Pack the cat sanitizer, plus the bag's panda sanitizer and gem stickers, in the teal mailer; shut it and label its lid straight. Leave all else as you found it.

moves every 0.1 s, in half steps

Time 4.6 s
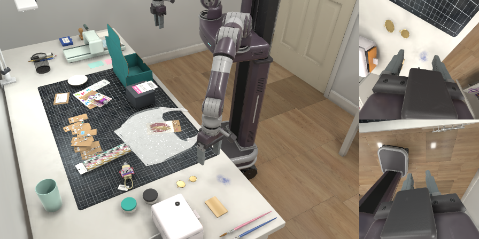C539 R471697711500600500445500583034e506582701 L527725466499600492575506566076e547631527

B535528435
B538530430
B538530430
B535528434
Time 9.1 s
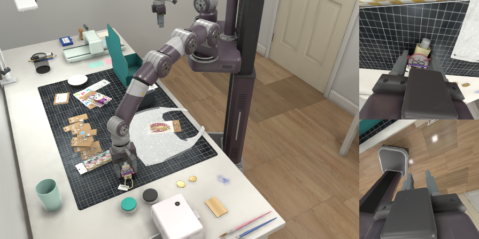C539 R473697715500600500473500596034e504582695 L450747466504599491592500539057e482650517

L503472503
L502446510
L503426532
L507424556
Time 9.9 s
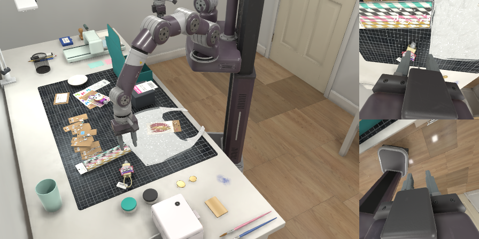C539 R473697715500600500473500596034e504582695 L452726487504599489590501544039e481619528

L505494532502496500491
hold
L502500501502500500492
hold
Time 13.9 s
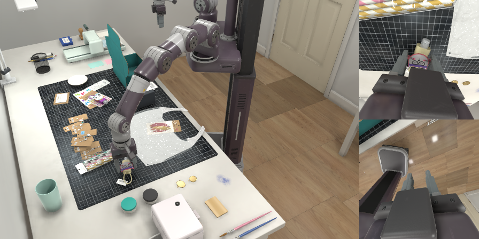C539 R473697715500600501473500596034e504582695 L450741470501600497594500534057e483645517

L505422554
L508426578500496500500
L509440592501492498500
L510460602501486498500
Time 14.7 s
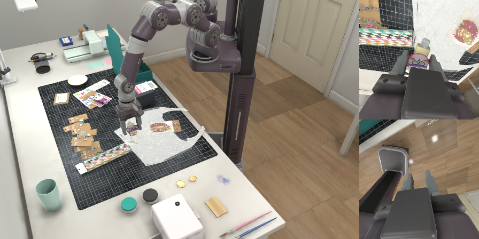C539 R473697715500600501473500596034e504582695 L453724509503600496587500550057e481611536

L510488613500480498500
L512488612500480498500
L512488612501480498500
L510490613501480498500
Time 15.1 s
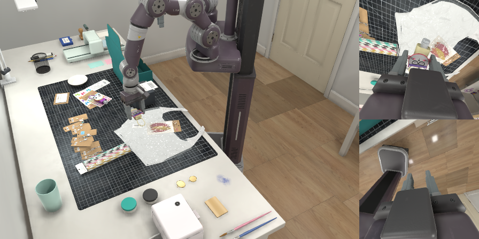C539 R473697715500600500473500596034e504582695 L455722532505600495578499562057e479604549

L510490613501480498500
L510490613501478498500
L512488612501478498500
L512488612501480498500
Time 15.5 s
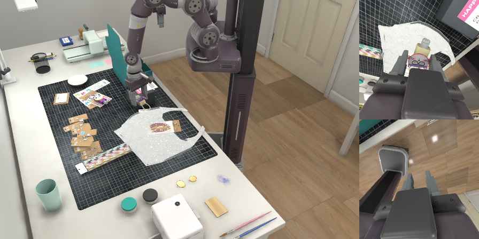C539 R473697715500600500473500596034e504582695 L457720556507600496568499573057e478599564

L510490611501480498500
L510490613500480498500
L510490613500480500500
L508490613502478500500
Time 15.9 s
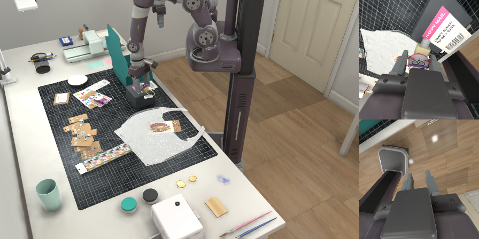C539 R473697715500600500473500596034e504582695 L458718579508600495557499582057e478597580

L506490612504476499500
L497492612502472500500
L487494610502466500500
L474496607500458502500
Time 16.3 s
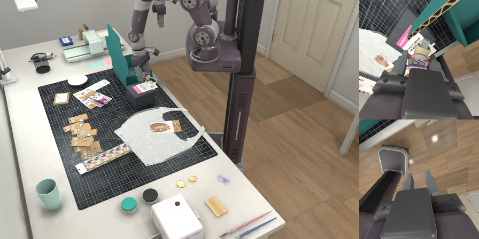C539 R473697715500600500473500596034e504582695 L457717602509600497537499593057e480597594

L461496606501454504500
L455498605501452506500
L452498602501450506500
L450498600501448506500
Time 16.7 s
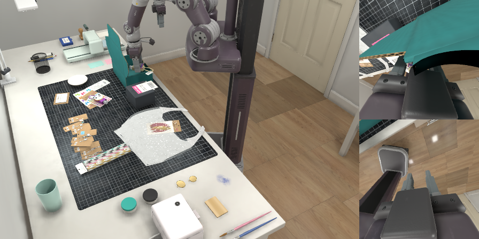C539 R473697715500600500473500596034e504582695 L447717623507600499503501600057e478601606

L450498600501448506500
L450500600500448508500
L450500600500448508500
L450500600499448506500
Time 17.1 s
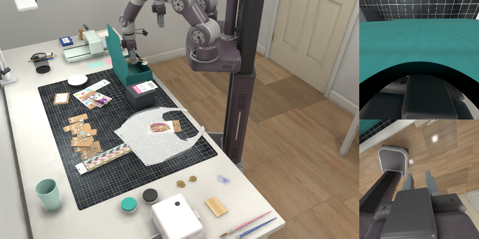C539 R473697716500600500473500596034e504582695 L436717644503600499465502594057e476609617

L451504596501450506500
L456530576501458506500
L463560554501468506500
L475582526501482504500
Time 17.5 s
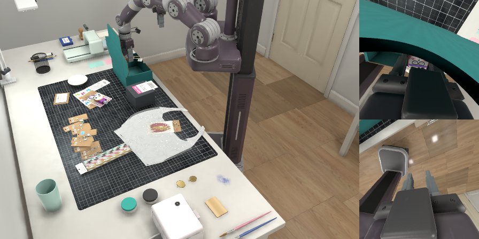C539 R473697716500600500473500596034e504581695 L427726659500600499441501581057e472625626

L484590504
L490580494
L497564495
L500552498
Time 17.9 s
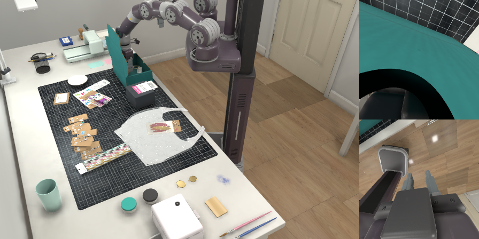C539 R473697715500600500473500596034e505581695 L426742659500600499440501580057e469639627

L501542498
L501524498
hold
hold
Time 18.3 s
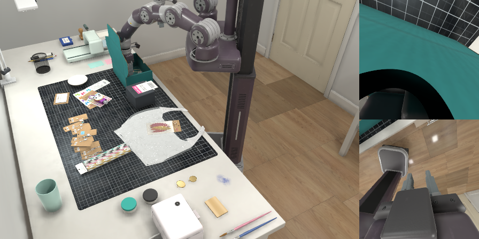C539 R473697715500600500473500596034e505581695 L425746659499600499440500580057e469645627

hold
hold
hold
L501498496
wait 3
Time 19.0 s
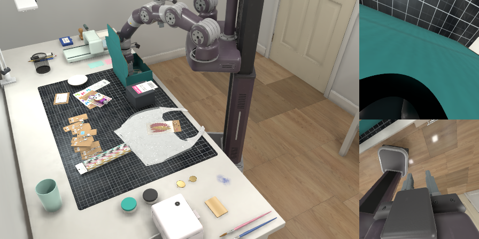C539 R473697715500600500473500596034e504581695 L425746658499600499440500580057e469644627

L502498500500500500515
hold
L501498498
hold
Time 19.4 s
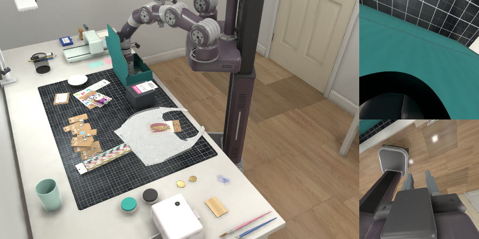C539 R473697715500600500473500596034e504581695 L425746658500600499440500580072e469645627

L502484500
L506458501
L509428504
L512404505
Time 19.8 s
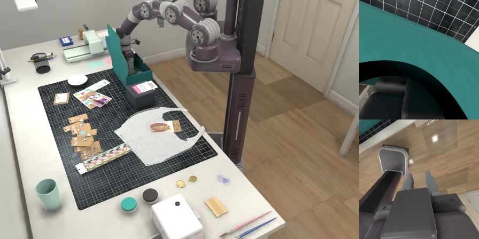C539 R473697715500600500473500596034e504582695 L426738659499600499440500580072e470637627

L518392498500502500500
L525394484500508498500
L535416459499516496500
L547448429501524494500
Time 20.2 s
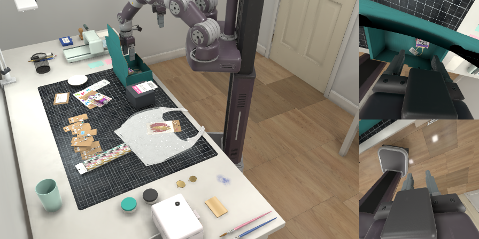C539 R474697716500600500473500596034e504582695 L431718656499600500445500584072e475617623

L555476409501530494500
L557490400501534494500
L556496398499536494500
L557498400499536494500
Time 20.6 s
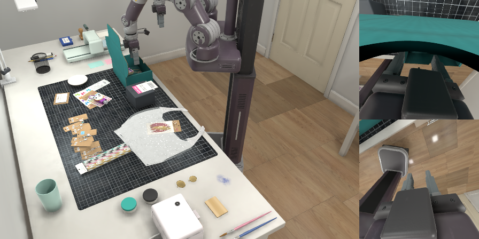C539 R473697715500600500473500596034e504582695 L442715636503600500467501594072e478605613

L559498400498534492500
L558498398498534492500
L554500397499536494500
L549500394499536496500
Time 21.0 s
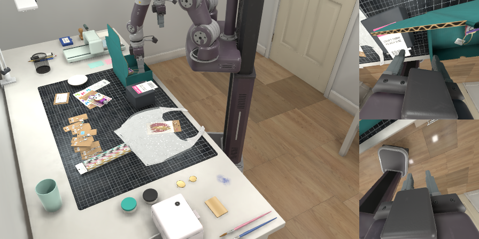C539 R473697715500600500473500596034e504582695 L454715616507600499492502600072e481598602

L530500392500536498500
L498498394500534502500
L463500402499530506500
L433500415500526510500
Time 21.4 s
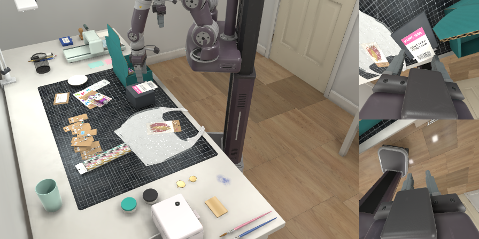C539 R474697715500600500473500596034e504582695 L454715595505600499516501599072e481596590

L412502432501522512496
L401506445501520512500
L397512463500522510500
L393520484500524508500
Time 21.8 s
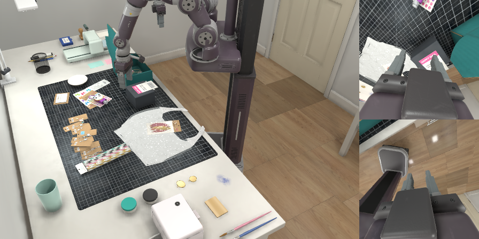C539 R473697715500600500473500596034e504582695 L434717583498600500531501595068e473601582

L392528505501524506500
L395532518501522504500
L399534526501522504500
L400534530503524503500
